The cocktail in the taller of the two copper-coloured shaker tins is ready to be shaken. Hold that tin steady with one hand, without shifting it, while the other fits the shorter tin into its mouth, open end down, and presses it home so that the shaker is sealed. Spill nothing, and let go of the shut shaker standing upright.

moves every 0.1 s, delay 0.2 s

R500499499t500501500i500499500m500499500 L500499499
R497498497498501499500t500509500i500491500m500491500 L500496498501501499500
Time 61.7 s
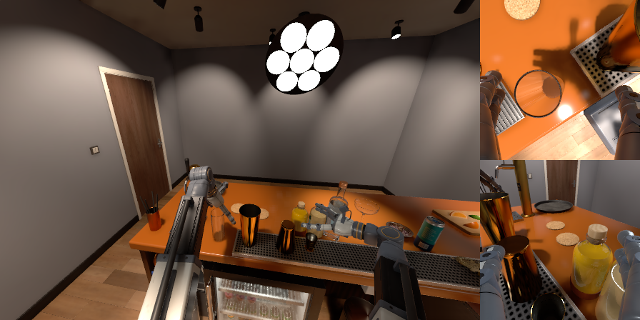C520 R577614392430516569569495572126t500425646i512574647m488574647e606608330 L479618402523591534569509428126t500575645i512426647m488426647e464573358

R494498494496503498500t500512500i500488500m500488500 L500492497502502497500
R489498491492506496500t500511500i500489500m500489500 L501488495503503494500
R485498488489509494500t500508499i500490499m500490499 L503485494504504492500
R482497486487510493500t500507500i500496500m500496500 L504484491505504491500
R482497486487510492500i500496500m500496500 L506485489505504491500
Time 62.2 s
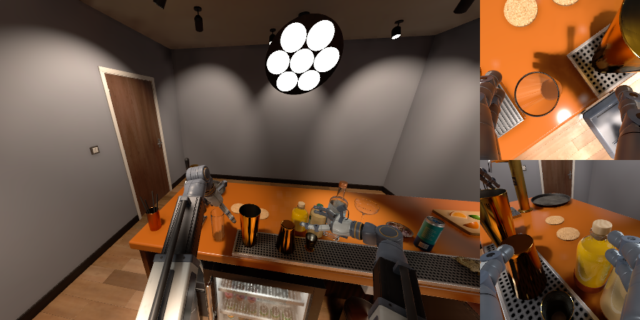C520 R574615390435525571573498568107t500437646i512561647m488561647e602606327 L480615401529589535567507426126t500575645i512426647m488426647e462572357

R483497487487510492500t500500501i500497500m500497500 L508489486505505491500
R483498487487510493500t500511502i500487501m500487501 L509492485505505490500
R483498486487510493500t500500499i500499500m500499500 L510495485505505490500
R483497486487510493500t500512500i500491501m500491501 L511497485505505491500
R483497487487510493500t500496498i500506499m500506499 L511499484504505491500
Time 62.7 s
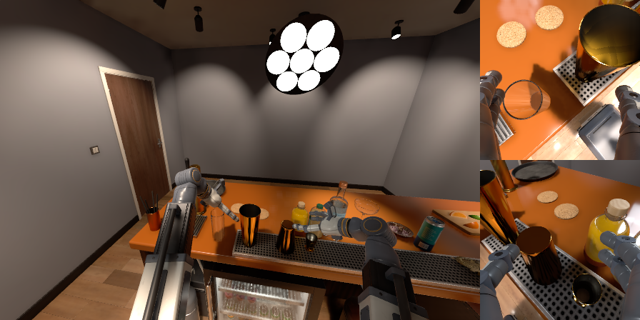C520 R565615383455551573585502552086t500447647i512550647m488550647e582592318 L485609394548578540561503421126t500575645i512426647m488426647e456573347

R483498488487510493500 L510500484504505491500
R484498488488509493500i500506499m500506499 L509501485505505491500
R485498489489508494500 L509502486504504492500
R488498491491507495500t500499500 L508502488503503493500
R490498493492506496500 L506501491503503494500
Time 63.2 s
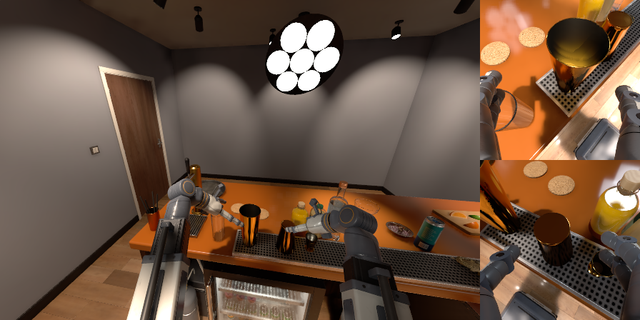C520 R556617378472569566593501538095t500444645i512555647m488555647e568587317 L488612388561567542556501417126t500575645i512426647m488426647e453581341

R494499495 L504500494
R497499497498501499500
hold
hold
hold
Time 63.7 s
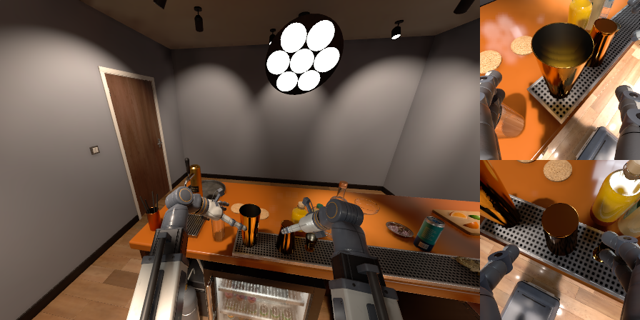C520 R553617376480577561595500531096t500443645i512555647m488555647e561583317 L491612385567562542553500415126t500575645i512426647m488426647e452585337

hold
hold
R500498499 L500498498
hold
R500498498
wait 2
R499504503t500506500i500495500m500495500 L504503502502501496500t500495500i500505500m500505500
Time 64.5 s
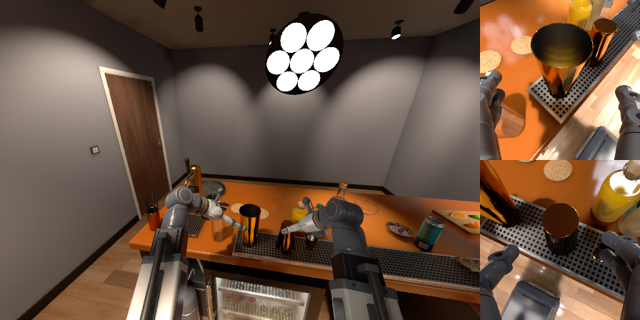C520 R553617375480577561595500531096t500443645i512555647m488555647e561583317 L491612385567562542553500415126t500575645i512426647m488426647e452585337

R498509507 L509507505504501492500t500489500i500510500m500510500
R496515511i500495500m500495500 L514511508507502488500t500495502i500504502m500504502
R496518513i500495500m500495500 L518513510509503486500t500499500i500501500m500501500
R496520514t500501500i500495500m500495500 L520514512509503484500t500499499i500503499m500503499
R496521515t500502500i500495500m500495500 L520515512509502484500t500498499i500502499m500502499
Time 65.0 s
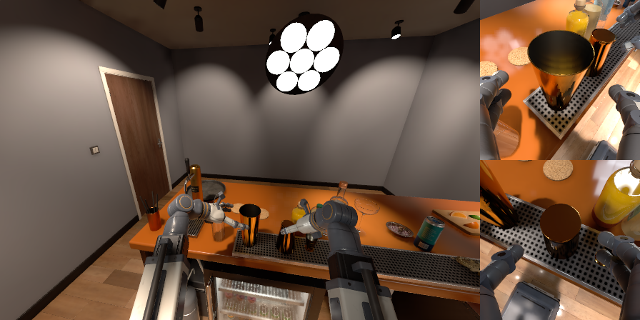C520 R552622379480577561595500531085t500448645i512551647m488551647e560586319 L496615388575550544551500414119t500568647i512432648m488432648e452592337

R495521515t500503500i500495500m500495500 L520515512509502484500t500497499i500503499m500503499
R495520514t500504500i500495500m500495500 L519514511509502485500t500497500i500500499m500500499
R496515511t500504500i500495500m500495500 L515511509507502488500t500494501i500506501m500506501
R498510507t500504500i500495500m500495500 L511508505505501491500t500499500i500502500m500502500
R499504503t500503500i500495500m500495500 L505503502t500496501i500505501m500505501
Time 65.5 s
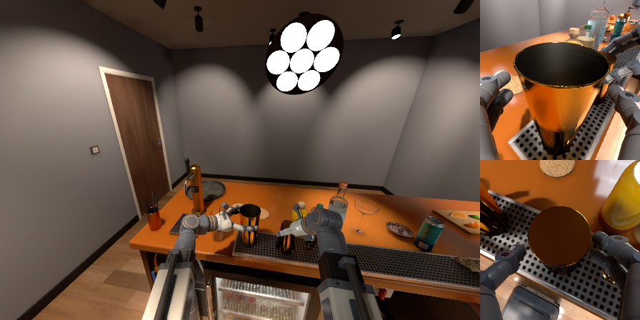C520 R549633387480577561595500531075t500452645i512544647m488544647e558594326 L506623394586521546547500412112t500565646i512436646m488436646e454612341

Rt500504500i500495500m500495500 L502500500501500498500t500490501i500509501m500509501
Rt500505500i500495500m500495500 L500499499t500499500i500501500m500501500
Rt500505500i500495500m500501500 Lt500503499i500497499m500497499
Rt500505500i500495500
Rt500503500i500498500m500497500
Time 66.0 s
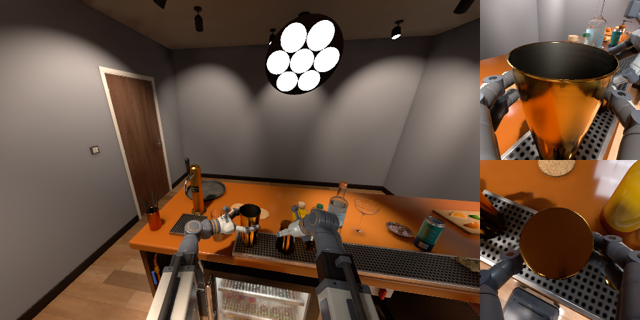C520 R549635388480577561595500531064t500457645i512537647m488538647e558596328 L508624395588514546546500411098t500558647i512443648m488443648e456618342

Rt500510499i500493499m500491499
R500499499t500517498i500487498m500486498
Rt500519497i500485497m500486498
Rt500519497i500485497m500485498
R500497499t500522495i500482496m500482497 Lt500494500i500505500m500505500
R499488499t500527494i500479495m500479496 L499498499t500493500i500506500m500506500
R498475499t500528493i500478495m500479496 L498498500
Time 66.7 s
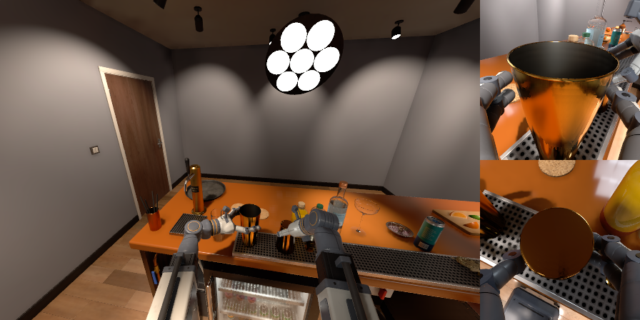C520 R549635388480577561595500531060t500459645i512535646m488537646e558597328 L508624395588514546546500411107t500563646i512438646m488438646e456618342

R497461500 L498499500t500498500i500506500m500506500
R496451500 Li500506500m500506500
R496447500499500500500 Lt500499500i500506500m500506500
R495447500 Lt500498499i500506500m500506500
R494447500 Lt500497499i500506500m500506500
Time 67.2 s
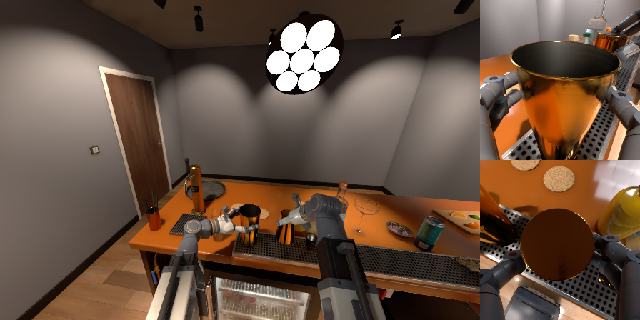C520 R548618388480577561595500531059t500460645i512535646m488537646e557585329 L508624396588514546546500411092t500557646i512447646m488447646e455618343

R490448501500500500500 Lt500496500i500506500m500506500
R485450502 Lt500496500i500506500m500506500
R478453503 Lt500498500i500501500m500506500
R469461504500500500500 Li500501500m500501500
R460471505 Lt500488501i500509500m500508500
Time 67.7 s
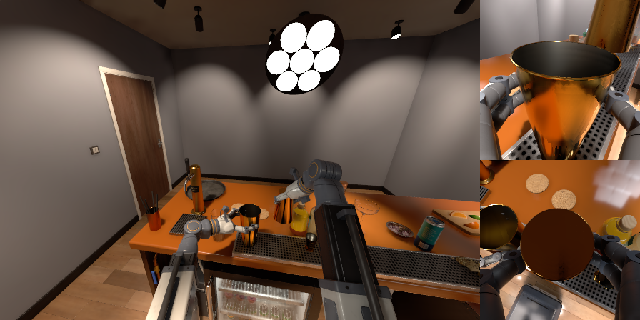C520 R542592389480577560595500531059t500460645i512535646m488537646e554562333 L508624396588514546546500411082t500553645i512453646m488455646e455618343

R454485506499500500500 Lt500477499i500517499m500515499
R451496506 Lt500470497i500523498m500522498
R454502506
R459504505 Lt500469496i500525497m500524497
R468506504
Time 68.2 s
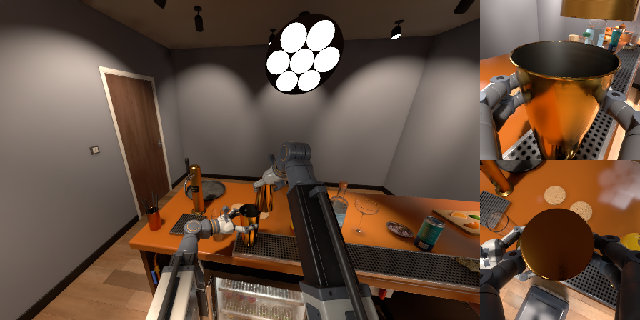C520 R521583393481578559595500531059t500460645i512535646m488537646e537551337 L508624396588514546546500411079t500551645i512454646m488456646e455618343

R476506502
R487504500
hold
hold
R501498499
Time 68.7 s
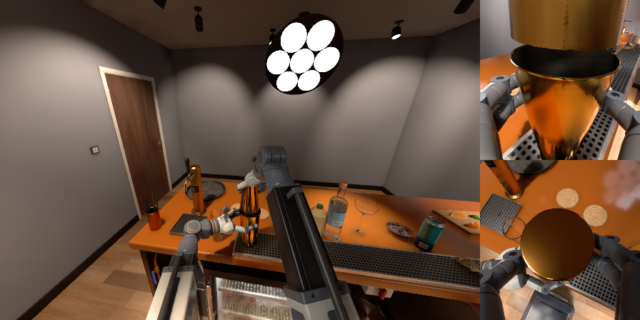C520 R508586394481578559595500531059t500460645i512535646m488537646e524553339 L508624396588514546546500411079t500551645i512455646m488456646e455618342

hold
hold
R502502499
R503505499
R503507499
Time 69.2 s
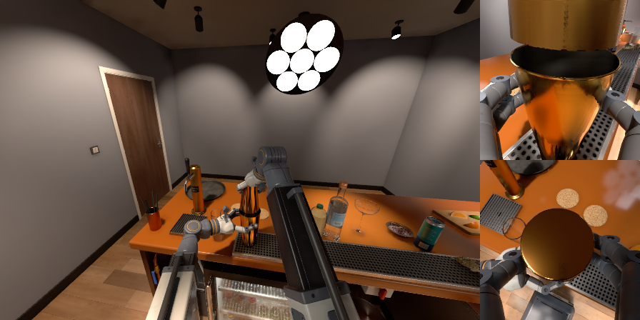C520 R508587394480578559595500531059t500460645i512535646m488537646e524554339 L508624396588514546546500411079t500551645i512455646m488456646e455618343

R502506499
R501509499
R500511499
R500513498
R500512498
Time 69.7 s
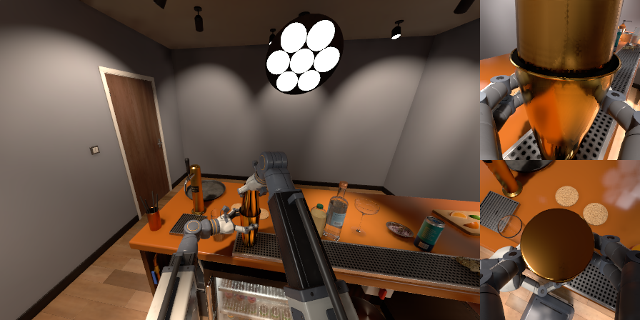C520 R509591395480578559595500531059t500460645i512535646m488537646e525557339 L508624396588514546546500411079t500551645i512455646m488456646e455618343

R500509499
R500506499500500499500
hold
L499498498
hold
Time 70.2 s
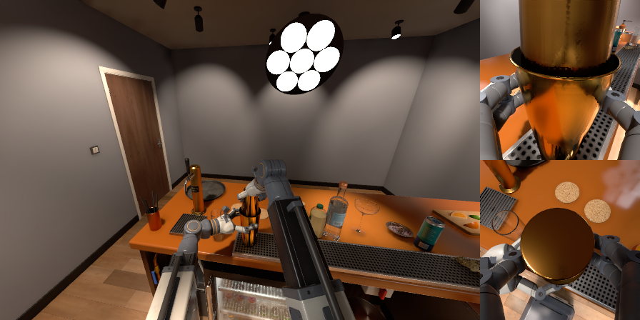C520 R509596394480578559595500531059t500460645i512535646m488537646e525562338 L508624396588514546546500411079t500551645i512455646m488456646e455618343

hold
R501497499
R501494499
R501494499500498500500
R501497499500497500500
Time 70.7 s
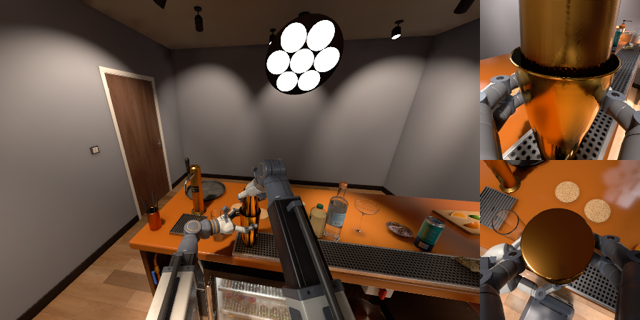C520 R509596394480578559595500531059t500460645i512535646m488537646e525562338 L508624395588514546546500411079t500551645i512455646m488456646e455618342

R501501499501497500500
R500504499
hold
R500501499500500499500
hold
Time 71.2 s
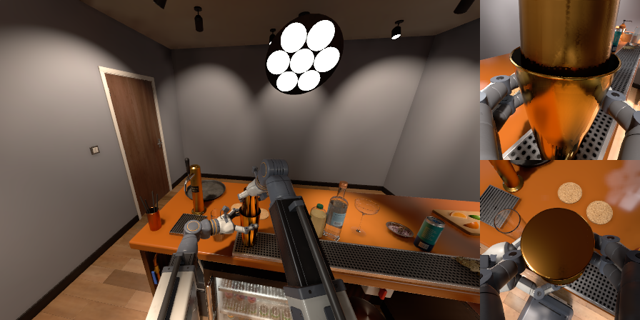C520 R509596395478578559594501535059t500460645i512535646m488537646e526562339 L508624395588514546546500411079t500551645i512455646m488456646e455618342

hold
R501500499500502500500
R501499499500504500500
R500500499500505499500
R500501499
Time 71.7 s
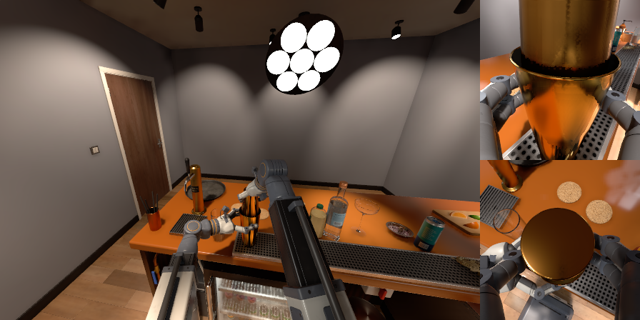C520 R509596395479578559594501533059t500460645i512535646m488537646e526562339 L508624395588514546546500411079t500551645i512455646m488456646e455618342

R501501499500498499500
R502502500500493500500
R501504500500497500500
R500504500500503500500
R500505499500503499500
